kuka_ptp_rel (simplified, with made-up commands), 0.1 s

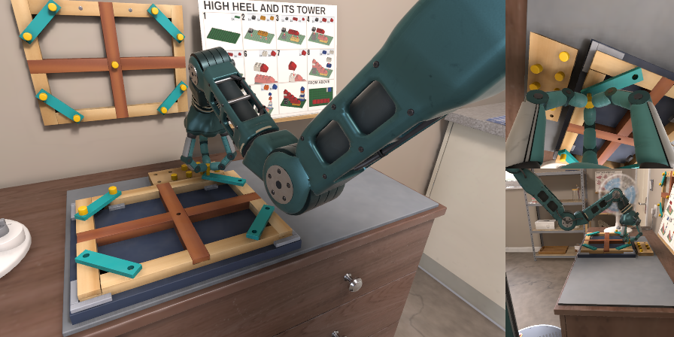R joints 14 31 90 -13 -84 -163, 571 -152 66, 0 0 -100, -82 57 0, 9, tips 0 -13 135, 11 6 136, -11 7 135. Torso joints 710. Base. Camera 102 296 386, 55 -71 -44, -78 -62 3

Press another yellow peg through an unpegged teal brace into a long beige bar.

PTP_REL {A1 -0.03, A2 -0.16, A3 -0.35, A4 -0.03, A5 0.48, A6 0.14}
GRIP(7.0)
